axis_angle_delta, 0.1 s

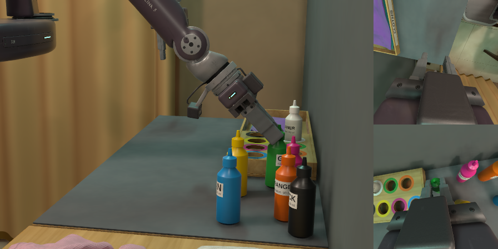R 703 -175 103, 70 2 -72, 2 -100 -1, 21. L 411 295 200, 8 0 -100, -100 -1 -8, 40. Base. Camera 724 -1203 337, -17 96 -21, 98 18 1

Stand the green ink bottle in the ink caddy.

right position: 0.0 0.0 0.8; rotation: -0.60 -0.41 -0.69 0.2; gripper: 1.5
left position: 0.0 0.0 0.0
base: 0.0 0.0 0.0
